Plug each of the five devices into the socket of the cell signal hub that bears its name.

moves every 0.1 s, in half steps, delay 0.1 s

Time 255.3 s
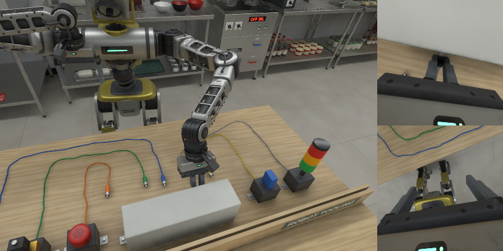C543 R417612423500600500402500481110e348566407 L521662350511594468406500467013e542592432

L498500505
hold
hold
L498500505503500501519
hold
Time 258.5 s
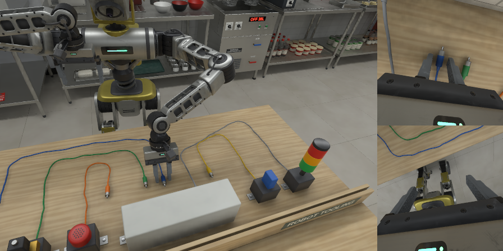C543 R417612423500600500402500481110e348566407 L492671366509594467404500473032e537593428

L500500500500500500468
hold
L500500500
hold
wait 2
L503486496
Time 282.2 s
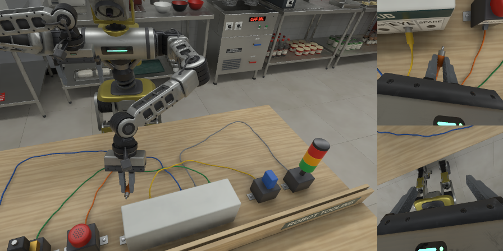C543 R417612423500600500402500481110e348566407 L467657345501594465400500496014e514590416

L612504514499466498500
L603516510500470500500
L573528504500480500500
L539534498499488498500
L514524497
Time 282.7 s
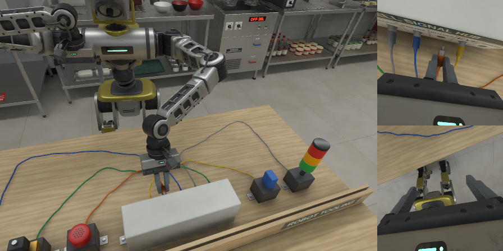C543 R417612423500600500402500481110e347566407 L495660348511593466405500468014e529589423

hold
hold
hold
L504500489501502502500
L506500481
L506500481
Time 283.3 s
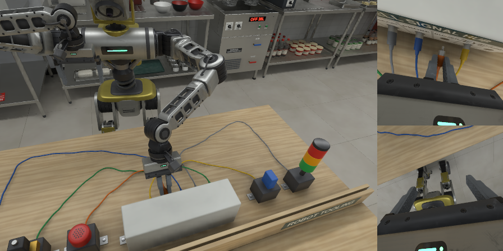C543 R417612423500600500402500481110e348566407 L496662347512593466406500467014e529591423

L504500485
L505500487
L505500484
L508498480497500499500
L507498474495500498500
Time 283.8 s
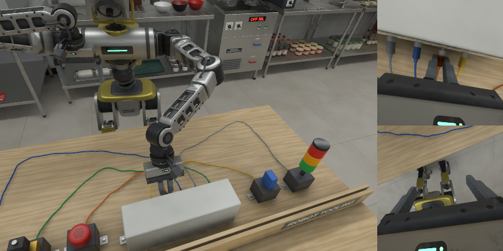C543 R417612423500600500402500481110e348566407 L497663344511594467406500467014e527593421

L510498471492500497500
L511498468490500498500
hold
hold
hold
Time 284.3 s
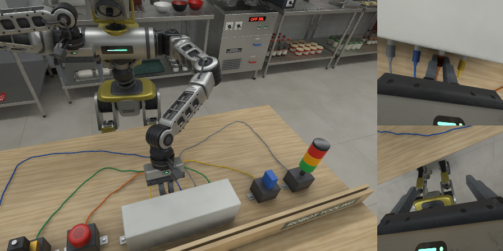C543 R417612424500600500402500481110e348566407 L498663342512594467406501467014e525593420

L506498481493500499500
L503500492496500500500
L501500497498500501500
L499500503
hold
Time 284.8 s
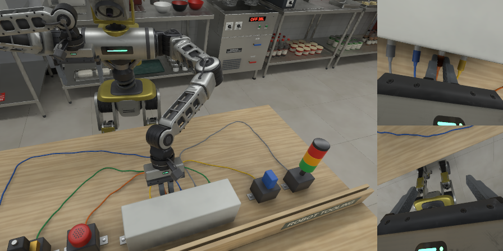C543 R417612423500600500402500481110e348566407 L498663342512594467406500467014e526593421

hold
hold
L499500503501500502519
hold
hold
hold
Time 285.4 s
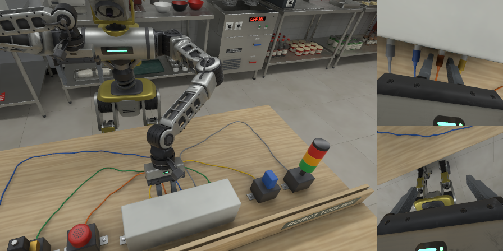C543 R417612423500600500402500481110e348566407 L498663343511594467406499467033e527593421

hold
hold
L498486505e500484500
L495470516499500498540
L489456537494500496540
L484454559491500495540
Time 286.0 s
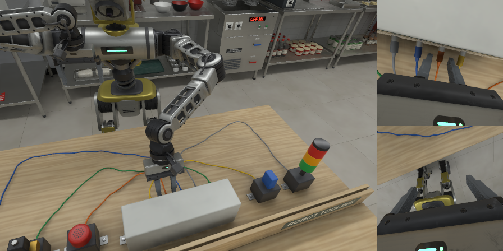C543 R417612423500600500402500481110e348566407 L497659345512593466406500467050e528590422

L482460576489500496540
L479470584489500496536
L478476587488500495500
L478478582488500495500
L484484562491500495500
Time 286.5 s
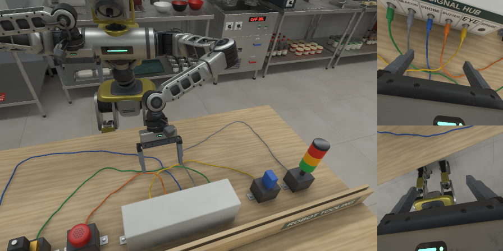C543 R417612423500600500402500481110e348566407 L491649366516588456406500467110e538580431

L491490540495500498500
L496496520
hold
hold
hold
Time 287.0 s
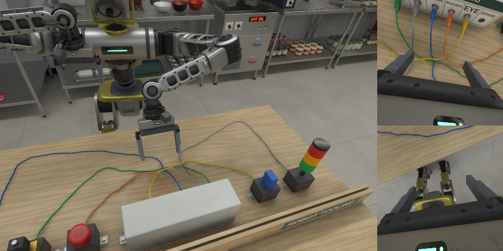C543 R417612423500600500402500481110e348566407 L490647373517587453406500467110e540578434

hold
hold
hold
hold
hold
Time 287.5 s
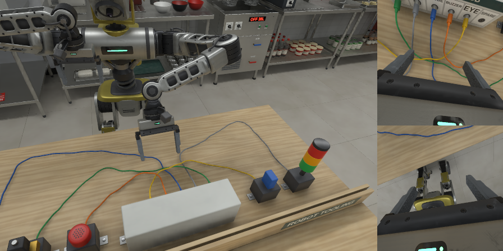C543 R417612423500600500402500481110e348566407 L490647373517587453406500467110e540578434

L498500501
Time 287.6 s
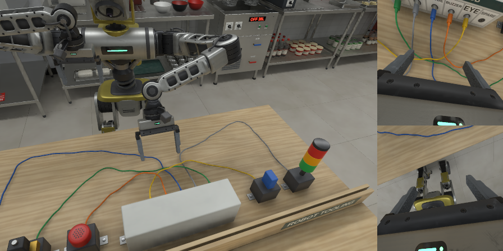C543 R417612423500600500402500481110e348566407 L490647373517587453406500467110e540578434

done
